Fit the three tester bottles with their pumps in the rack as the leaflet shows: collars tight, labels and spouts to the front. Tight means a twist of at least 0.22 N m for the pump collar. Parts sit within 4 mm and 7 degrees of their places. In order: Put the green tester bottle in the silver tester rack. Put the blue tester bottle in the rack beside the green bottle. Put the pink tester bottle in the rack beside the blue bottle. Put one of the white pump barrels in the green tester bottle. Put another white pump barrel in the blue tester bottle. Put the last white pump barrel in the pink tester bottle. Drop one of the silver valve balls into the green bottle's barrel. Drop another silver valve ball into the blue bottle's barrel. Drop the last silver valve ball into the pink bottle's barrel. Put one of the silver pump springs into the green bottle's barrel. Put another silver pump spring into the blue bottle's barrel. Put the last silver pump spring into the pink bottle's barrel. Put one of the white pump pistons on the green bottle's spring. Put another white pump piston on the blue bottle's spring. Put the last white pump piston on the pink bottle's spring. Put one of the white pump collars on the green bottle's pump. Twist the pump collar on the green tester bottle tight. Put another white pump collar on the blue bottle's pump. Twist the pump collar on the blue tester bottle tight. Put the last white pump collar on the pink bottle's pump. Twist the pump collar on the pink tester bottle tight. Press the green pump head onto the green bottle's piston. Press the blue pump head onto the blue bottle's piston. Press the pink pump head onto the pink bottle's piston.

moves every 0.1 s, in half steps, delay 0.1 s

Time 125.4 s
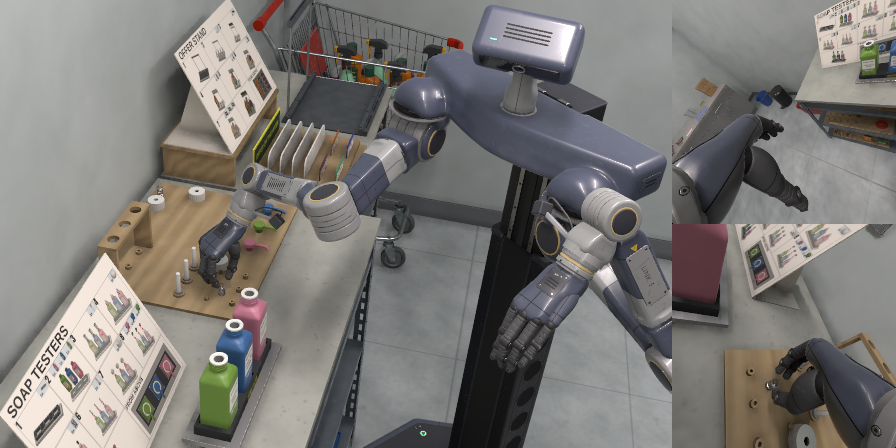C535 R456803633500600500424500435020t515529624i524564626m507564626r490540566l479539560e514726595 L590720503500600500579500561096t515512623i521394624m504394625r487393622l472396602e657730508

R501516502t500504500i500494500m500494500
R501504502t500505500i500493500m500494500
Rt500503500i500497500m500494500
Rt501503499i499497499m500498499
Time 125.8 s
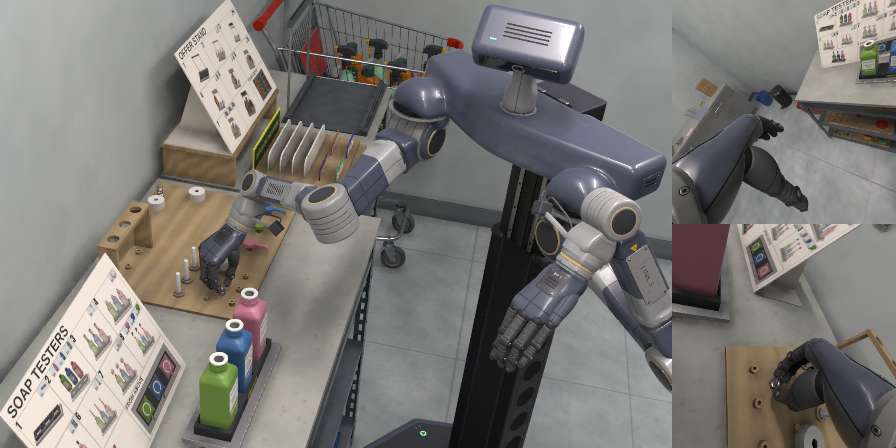C535 R456806633500600500424500436011t515532625i524558626m507558626r490540566l479539560e514728596 L590720503500600500579500561096t515512623i521394624m504394625r487393622l472396602e657730508

Rt501508497i499496498m499497497r500500498l500500498
Rt501509497r500500497
Rt501510497i499495498m500496498l500500497
Rt501508498i499494498r500500497
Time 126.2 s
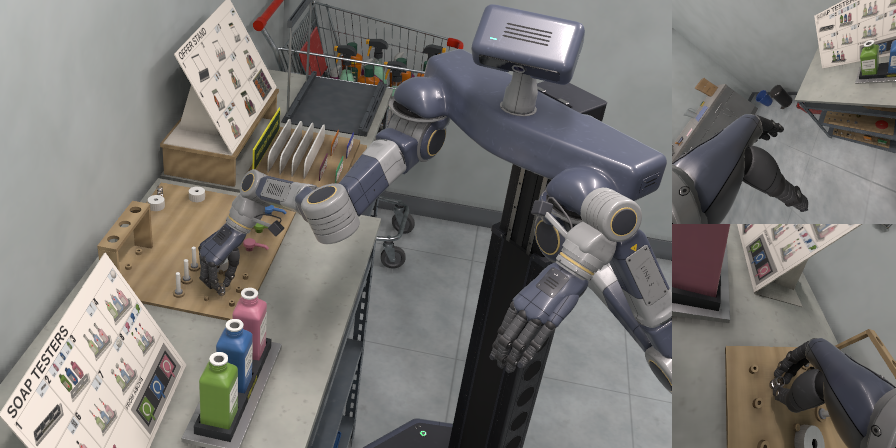C535 R456806633500600500424500436009t515534624i524558626m506556625r491540564l479539558e514728596 L590720503500600500579500561096t515512623i521394624m504394625r487393622l472396602e657730508

Rr500500497l501500498
Rm500497499l500501498
R501496502r499500497l500500498
R502470499l500500498
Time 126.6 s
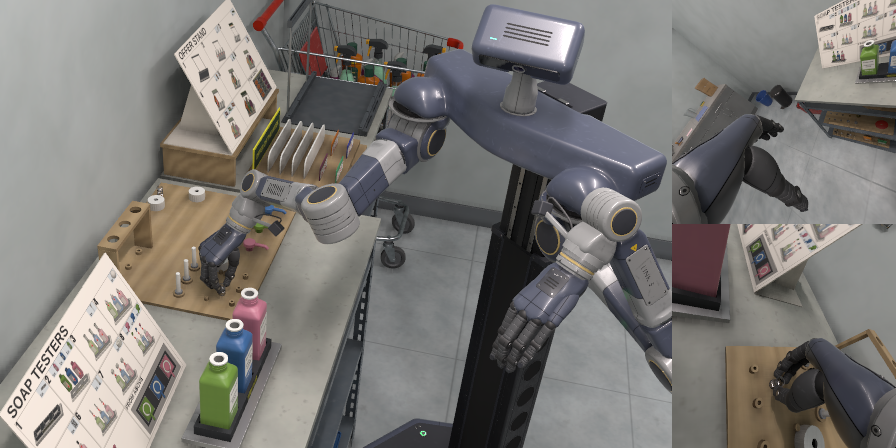C535 R456806633500600500424500436009t515533624i525558626m507556625r491540561l479540555e514728596 L590720503500600500579500561096t515512623i521394624m504394625r487393622l472396602e657730508

R503440491
R508422462500498500500r500501498l500501498e533446469
R514418435500496500500e555436459
R517418418500496500500e571442458
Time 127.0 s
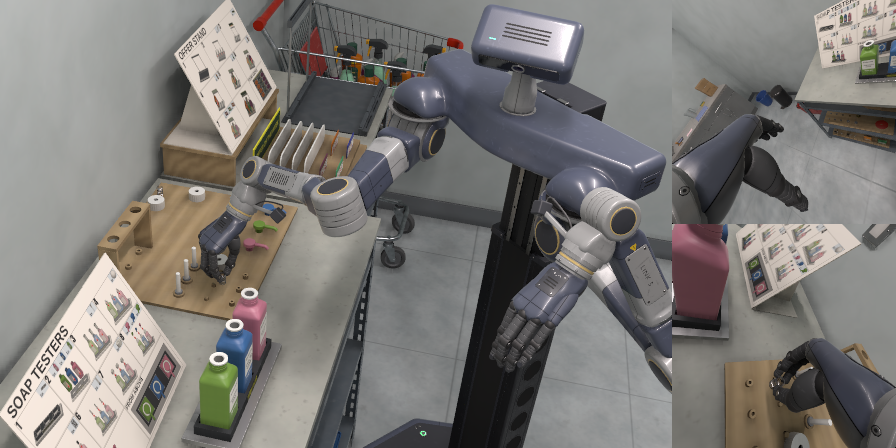C535 R457793627500600500424500435009t515533624i525558626m507556625r490541558l478540553e518721592 L590720503500600500579500561096t515512623i521394624m504394625r487393622l472396602e657730508

R520420406500494500500r500502499l500501500e581442464
R519426403498494501500e587448468
R521430402498494501500e587456476
R521434400498494501500e583462484
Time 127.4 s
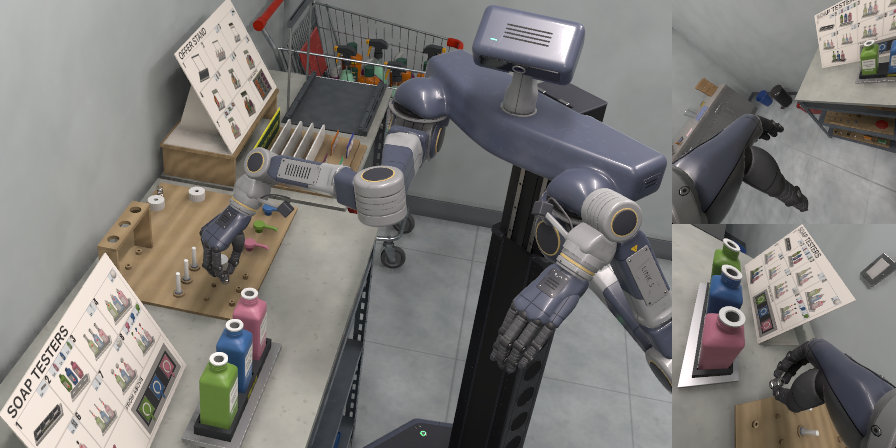C535 R462776606499600499427499432009t515533624i525558626m507556625r490543557l478541552e535709584 L590721503500600501579500561096t515512623i521394624m504394625r487393622l472396602e657730508

R519436396498494501500e573462493
R521440394498492501500e568472497
R521444394e562498496
R521454400498496501500e549520496
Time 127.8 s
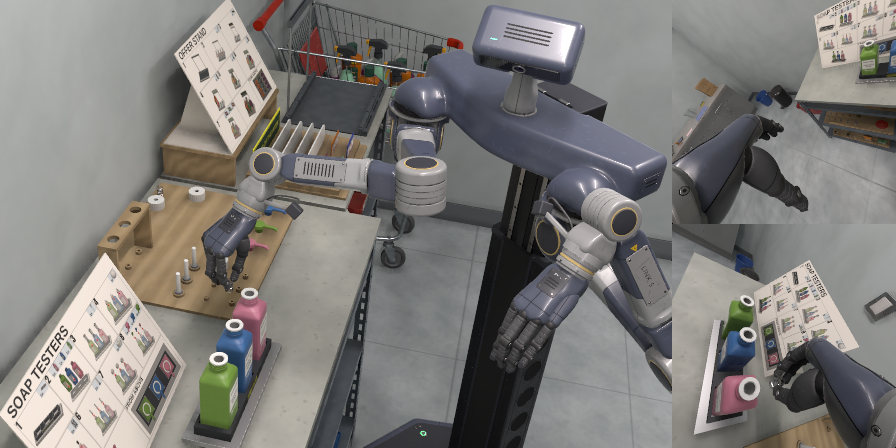C535 R466762582499600498430498428009t515533624i525558626m507556625r490543557l478541552e553701582 L590720503500600500579500561096t515512623i521394624m504394625r487393622l472396602e657730508

R519468409498496501500e535518498
R516486427498496501500e523510500
R511500445e515506500
R505516469
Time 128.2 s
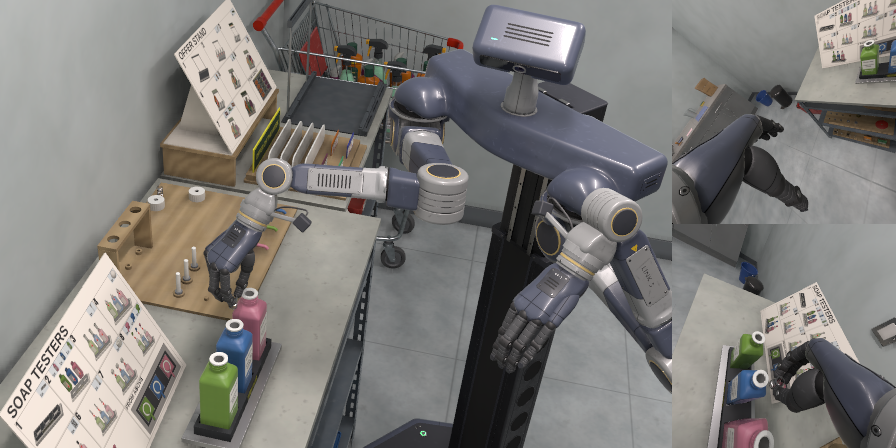C535 R470756563498600498432498426009t515533624i525558626m507556625r490543557l478541552e562704581 L590720503500600500579500561096t515512623i521394624m504394625r487393622l472396602e657730507

R503524491
R502518501
hold
hold
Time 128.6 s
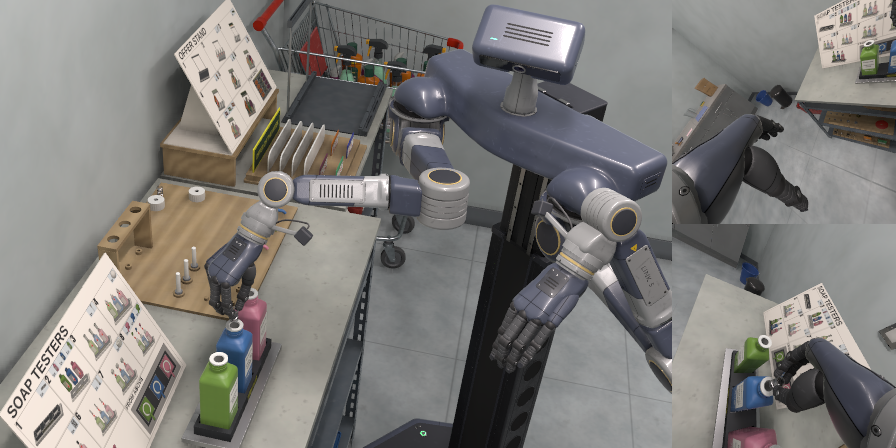C535 R471760560499600498432497426009t515533624i525558626m507556625r490543557l478541552e563706581 L590720503500600500579500561096t515512623i521394624m504394625r487393622l472396602e657730507

hold
R499498502
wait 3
R501506502t502508498i498493498m500498500
R502512501
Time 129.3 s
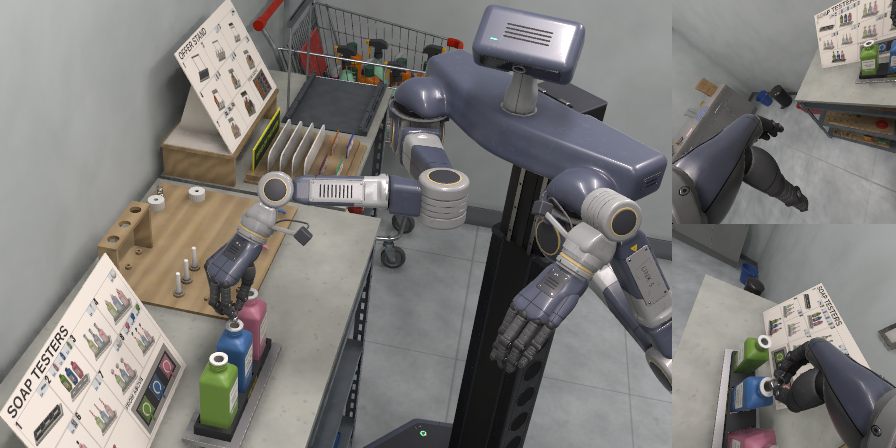C535 R471760559498600498432497426009t515533624i525558626m507556625r490543557l478541552e563706581 L590720503500600500579500561096t515512623i521394624m504394625r487393622l472396602e657730508

R502514501
R501514502
R501512502
R501510504
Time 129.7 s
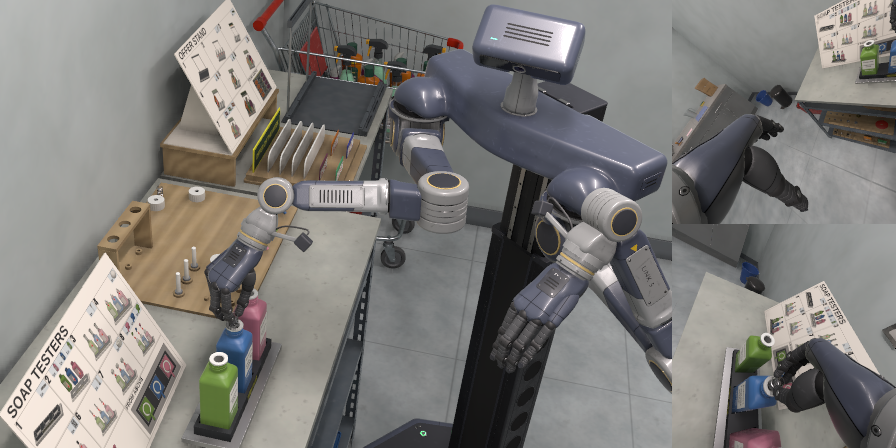C535 R471763559498600498432497426009t515533624i524557626m507556626r490543557l478541552e563708581 L590720503500600500579500561096t515512623i521394624m504394625r487393622l472396602e657730508

hold
hold
hold
R501500502500498500500t501504499i499497499m500499499
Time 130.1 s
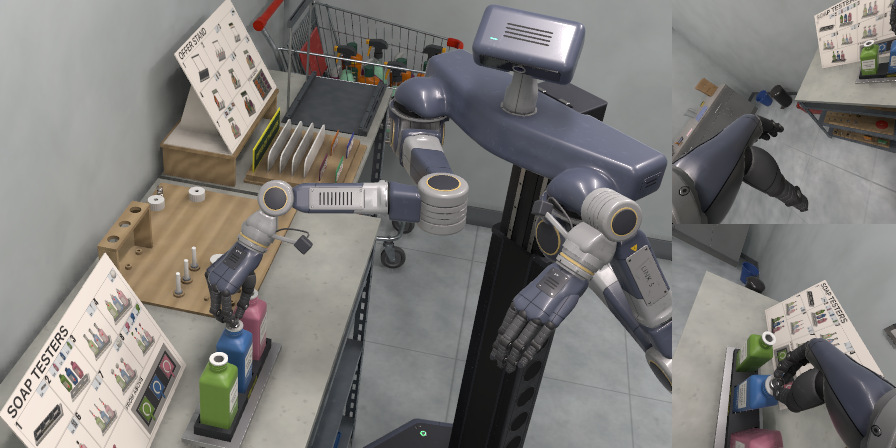C535 R471765559498600498432497426009t515533624i524557626m507556626r490543557l478541552e563709581 L590720503500600500579500561096t515512623i521394624m504394625r487393622l472396602e657730508

R501502502500496500500t500499500i500499500m500499500
R499502504500496500500t500498500i500502500m500502500
Rt500498500i500503500m500503500
Rt500497500i500504500m500505500
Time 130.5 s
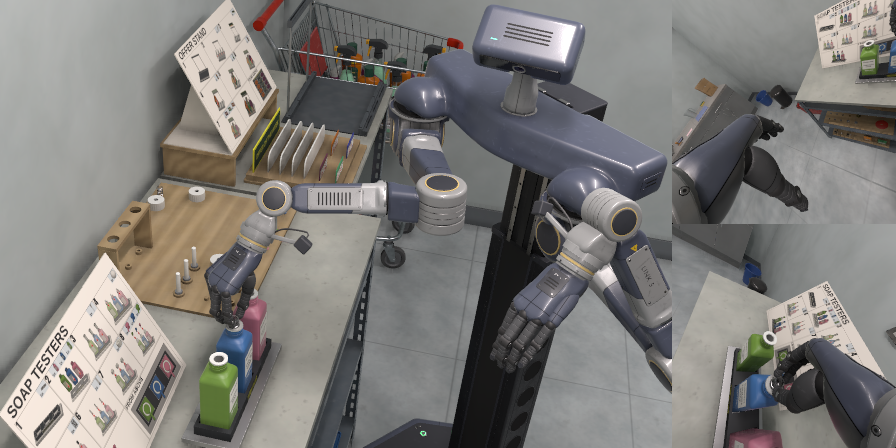C535 R471765559498600498434497425012t515531624i524559626m507557626r490543557l478541552e563709580 L590720503500600500579500561096t515512623i521394624m504394625r487393622l472396602e657730508

Rt500493500i500509500m500510500r500500502l500500502
Ri500509500m500510500r500498503l501498503
Rt500497500r500498504l500499502
Rr500499502l501498503
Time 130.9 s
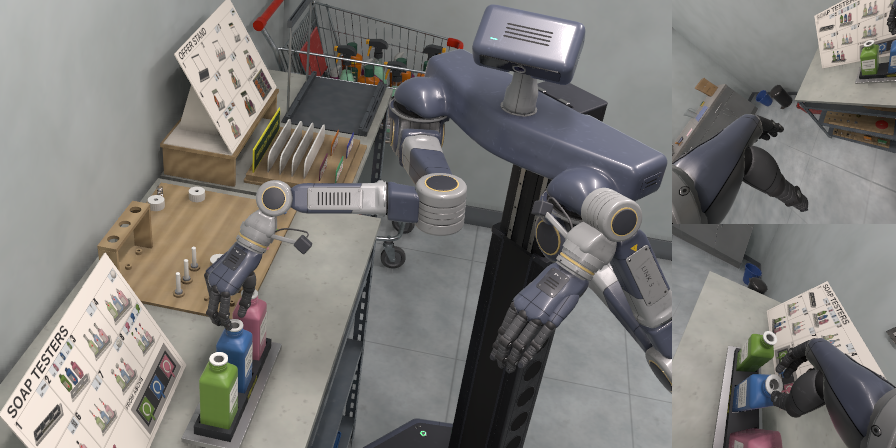C535 R471765559498600498434497425028t514525624i524568626m507568626r490541560l478540555e563709580 L590720503500600500579500561096t515512623i521394624m504394625r487393622l472396602e657730508

R501494502i499500499r500500502l501498503
R501470502r500500502l501499503e501478502
R501444504r500500502
R502440506r500500502
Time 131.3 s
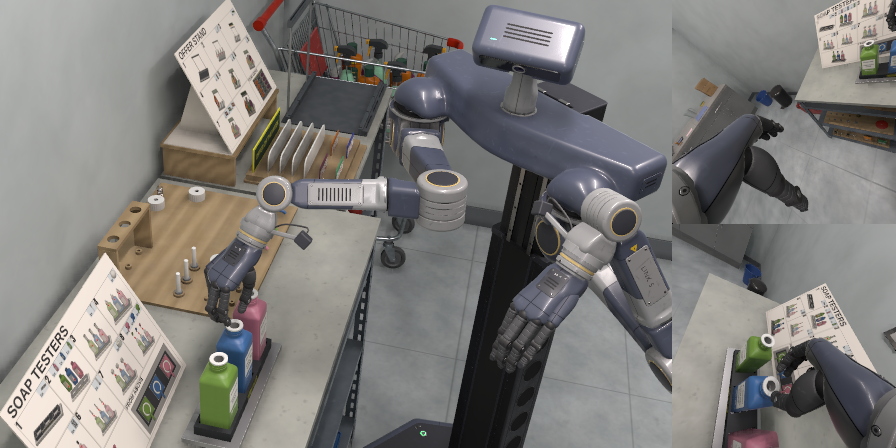C535 R471761559498600498434497425029t515525624i524569625m507569626r490541563l479538558e563707581 L590720503500600500579500561096t515512623i521394624m504394625r487393622l472396602e657730508

R501454510r500500502l500500501
R496476535500504500500r500500502
R490496565502508499500e487510498
R486508594500512500500r500499501l500501501e478524496
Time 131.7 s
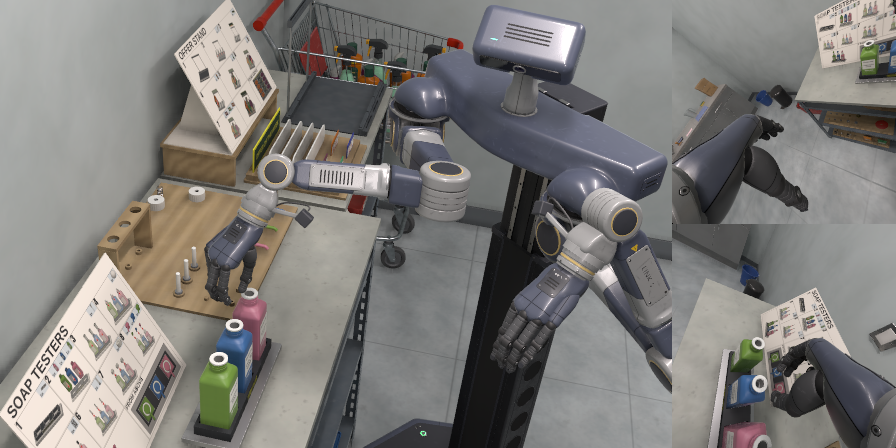C535 R470753564498600498433497426029t515525624i523569625m507569626r490541565l479538559e563703581 L590720503500600501579500561096t515512623i521394624m504394625r487393622l472396602e657730507

R481514614500518500500e474514497
R480518623499522498500r500500501
R482520622499522498500
R477522621502524499500e445504504
